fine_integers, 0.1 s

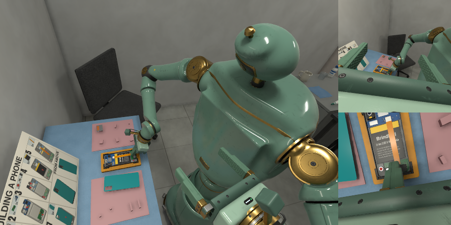R 352 -285 33, 41 -12 -90, -26 -96 1, 0. L 345 128 547, 3 -100 -10, -99 -2 -10, 110. Base. Camera 542 258 898, -41 -58 -70, -86 50 9
35163,-28498,3302,29734,-3948,6736,0,34524,12844,54740,12487,-13431,12507,11000,0,0,0

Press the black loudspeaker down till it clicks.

35187,-28498,3065,29733,-3945,6752,31,34513,12829,54750,12487,-13432,12506,11000,1,2,0
